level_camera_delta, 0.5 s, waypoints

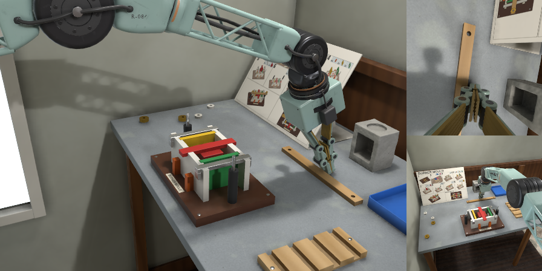R 324 545 916, 34 93 16, 84 -38 39, 0. Base. Camera 571, 0 45 89, 100 0 0

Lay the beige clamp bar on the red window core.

R461500481496500510500
